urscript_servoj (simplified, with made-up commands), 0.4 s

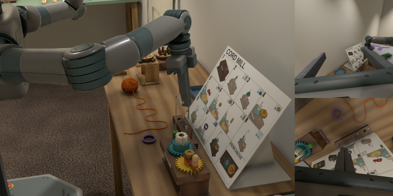R joints 109 53 -100 95 -86 92 -102, 646 -384 147, 11 -8 -99, 60 80 1, 0. L joints 73 53 -16 139 -102 67 45, 499 159 469, 68 -73 -7, -72 -68 12, 128. Torso joints 570. Base. Camera 320 -1430 727, 17 87 -46, 98 -20 -2
right: servoj([1.9030, 0.9223, -1.7424, 1.6563, -1.5017, 1.6119, -1.7806])
right: rq_move(254)
left: servoj([1.2814, 0.9215, -0.2865, 2.4263, -1.7728, 1.1647, 0.7917])
left: rq_move(0)
set_torso([0.570])
set_base([0.000, 0.000, 0.0000])

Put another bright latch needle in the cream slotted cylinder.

right: servoj([1.9699, 0.9037, -1.7885, 1.5414, -1.4627, 1.7153, -1.2341])
left: servoj([1.2832, 0.9211, -0.2871, 2.4254, -1.7720, 1.1655, 0.7916])
set_base([0.000, 0.000, -0.0003])
